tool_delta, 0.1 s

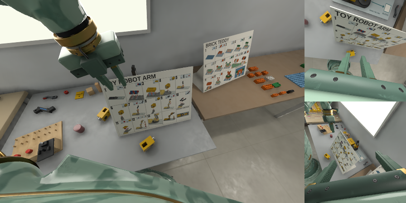R 309 0 245, -75 53 39, 16 -42 89, 110. L -104 211 214, 17 98 12, 95 -20 25, 30. Base. Head 13 55. Camera 556, 0 82 58, 100 0 0

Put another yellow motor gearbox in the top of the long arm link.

R500500500 L461526517512497526500
